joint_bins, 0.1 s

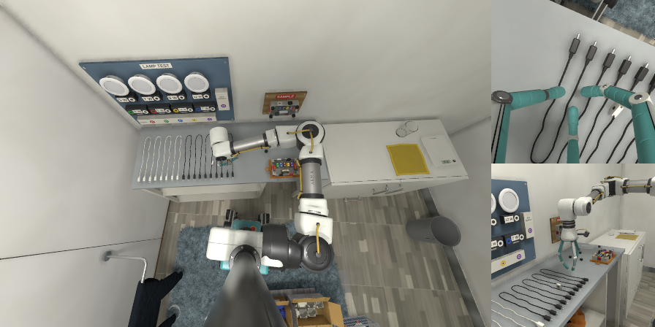R joints 98 4 -105 109 90 -76 13, 461 154 74, 1 -2 -100, -1 100 -2, 26, tips 0 -19 199, 16 10 199, -16 10 199. Torso joints 343. Base. Camera 107 9 1045, 34 4 -94, 10 -99 0

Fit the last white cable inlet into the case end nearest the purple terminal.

127 118 129 117 130 128 129 37 128 128 128 128 128 128 128 128 128 128 128 128 128
